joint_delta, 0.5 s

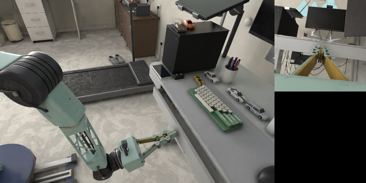R joints 27 88 79 -27 -98 6, 1057 -361 806, 95 1 32, 1 -100 0, 0. Torso joints 143. Base. Camera 773 -738 1421, 23 73 -64, 96 -29 2

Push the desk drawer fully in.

R483530421530516518500 B500500500
